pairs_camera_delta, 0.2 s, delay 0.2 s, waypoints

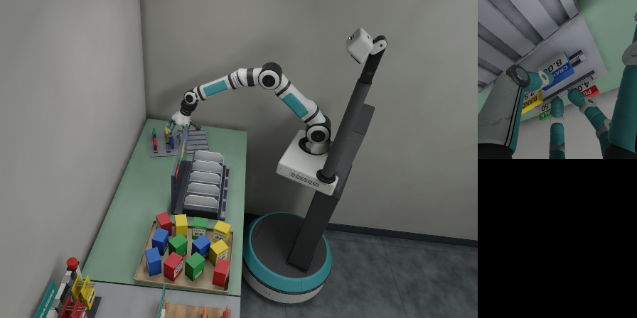R -342 -128 1837, -45 72 52, -86 -20 -46, 28, tips 0 -22 147, 113 -37 129, 13 18 147, -13 18 147, -113 -37 129. Base. Camera 1228, 13 -75 -65

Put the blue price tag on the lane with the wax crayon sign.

position x=-13 y=+23 z=+19 rotation rx=-0.1 ry=-0.3 rz=-0.4 grip=-5 thumb thumb_x=+0 thumb_y=+3 thumb_z=+0 index index_x=+1 index_y=+1 index_z=-1 middle middle_x=-2 middle_y=-3 middle_z=+0 ring ring_x=+3 ring_y=-3 ring_z=+0 little little_x=-1 little_y=+0 little_z=-1 | base forward=+0 left=+0 turn_left=-0.1
